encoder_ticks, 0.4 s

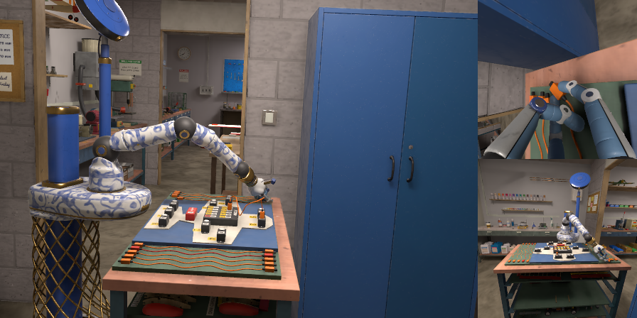R joints -14 67 31 72 42 9 94, 628 474 34, 33 69 -64, -29 -57 -77, 22, tips 0 28 102, 14 2 148, -14 3 147. Torso joints 574. Base. Camera 1235 -1592 555, -34 93 -15, 93 35 4
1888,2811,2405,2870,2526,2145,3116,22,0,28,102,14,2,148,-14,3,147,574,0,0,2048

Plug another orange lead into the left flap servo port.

1888,2811,2405,2869,2526,2145,3116,7,0,28,102,-1,0,141,0,1,140,574,0,0,2048
